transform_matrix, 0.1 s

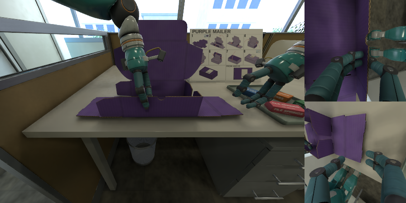R 479 -299 56, -2 58 -81, 7 -81 -58, 50, tips 0 -34 146, 12 33 147, -12 33 147. L 455 16 58, -31 -22 -92, -95 6 31, 0, tips 0 25 144, 12 11 140, -12 11 140. Base. Head 0 32. Camera 191 0 223, 85 0 -53, 0 -100 0
right matrix: 0.997 0.072 -0.021 0.479 0.071 -0.809 0.584 -0.299 0.025 -0.584 -0.811 0.056; gripper: 0.050; thumb: 0.000 -0.034 0.146; index: 0.012 0.033 0.147; middle: -0.012 0.033 0.147
left matrix: 0.016 -0.949 -0.315 0.455 -0.973 0.058 -0.223 0.016 0.230 0.310 -0.923 0.058; gripper: 0.000; thumb: 0.000 0.025 0.144; index: 0.012 0.011 0.140; middle: -0.012 0.011 0.140
base: 0.000 0.000 0.000
head: -0.001 0.559

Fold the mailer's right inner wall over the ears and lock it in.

right matrix: 0.998 0.060 -0.023 0.479 0.062 -0.814 0.577 -0.295 0.016 -0.577 -0.816 0.041; thumb: 0.000 -0.033 0.146
left matrix: 0.007 -0.948 -0.317 0.455 -0.965 0.077 -0.253 0.018 0.264 0.307 -0.914 0.066; thumb: 0.000 0.005 0.137; index: 0.012 0.021 0.134; middle: -0.012 0.016 0.137
